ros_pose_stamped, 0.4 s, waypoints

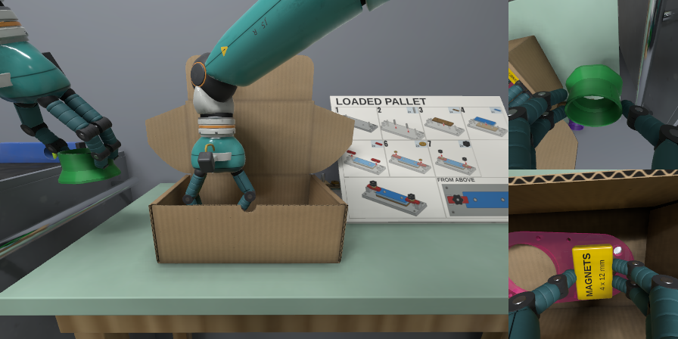R 529 61 897, -2 0 -100, -1 100 0, 39, tips 0 -27 145, 12 28 146, -12 28 146. L 505 265 1017, 42 -11 -90, 24 97 -1, 61, tips 0 40 145, 12 -39 146, -12 -37 147. Base. Head 0 14. Camera 201 0 1070, 97 0 -25, 0 -100 0
right_pose: {position: {x: 0.5292, y: 0.0611, z: 0.8966}, orientation: {x: 0.003, y: -1.000, z: 0.001, w: 0.008}}
right_gripper: {position: 0.0386}
right_thumb: {thumb_x: 0.0000, thumb_y: -0.0274, thumb_z: 0.1446}
right_index: {index_x: 0.0115, index_y: 0.0283, index_z: 0.1462}
right_middle: {middle_x: -0.0115, middle_y: 0.0282, middle_z: 0.1464}
left_pose: {position: {x: 0.5050, y: 0.2654, z: 1.0172}, orientation: {x: 0.116, y: 0.968, z: -0.031, w: 0.218}}
left_gripper: {position: 0.0610}
left_thumb: {thumb_x: 0.0000, thumb_y: 0.0401, thumb_z: 0.1452}
left_index: {index_x: 0.0115, index_y: -0.0388, index_z: 0.1464}
left_middle: {middle_x: -0.0115, middle_y: -0.0373, middle_z: 0.1467}
base: {forward: 0.0000, left: 0.0000, turn_left: 0.000}
head: {pan: 0.001, tilt: 0.251}

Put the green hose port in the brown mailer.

right_pose: {position: {x: 0.5290, y: 0.0609, z: 0.8914}, orientation: {x: 0.002, y: -1.000, z: -0.001, w: 0.006}}
right_gripper: {position: 0.0434}
right_thumb: {thumb_x: 0.0000, thumb_y: -0.0306, thumb_z: 0.1449}
right_index: {index_x: 0.0115, index_y: 0.0312, index_z: 0.1464}
right_middle: {middle_x: -0.0115, middle_y: 0.0311, middle_z: 0.1465}
left_pose: {position: {x: 0.5049, y: 0.2655, z: 1.0172}, orientation: {x: 0.116, y: 0.968, z: -0.031, w: 0.218}}
left_gripper: {position: 0.0464}
left_thumb: {thumb_x: 0.0000, thumb_y: 0.0088, thumb_z: 0.1365}
left_index: {index_x: 0.0115, index_y: -0.0128, index_z: 0.1413}
left_middle: {middle_x: -0.0115, middle_y: -0.0113, middle_z: 0.1408}
base: {forward: 0.0001, left: 0.0002, turn_left: 0.000}
head: {pan: 0.004, tilt: 0.251}
